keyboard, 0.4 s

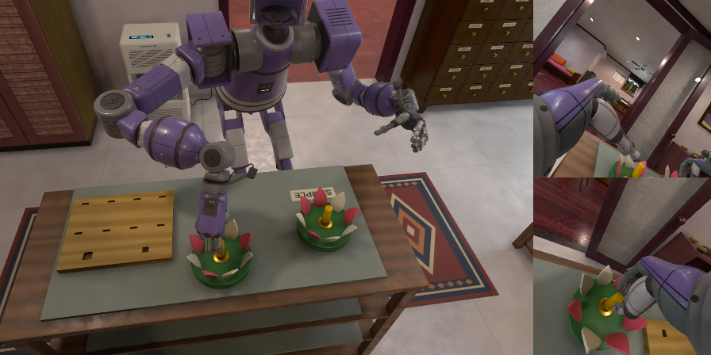R -93 790 500, 2 100 2, -19 2 -98, 25, tips 14 26 124, 24 66 125, 6 66 124, -10 42 56. L 383 666 772, -74 12 -66, -58 38 72, 96, tips 15 12 123, 21 -106 124, 4 -106 125, -13 -107 122. Base. Camera 1612, 2 74 67, 100 -3 0

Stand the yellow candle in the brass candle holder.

R> a11 r31 w14 z37 thumb 1 -13 1 index 0 14 0 middle 0 13 1 ring 0 -1 6
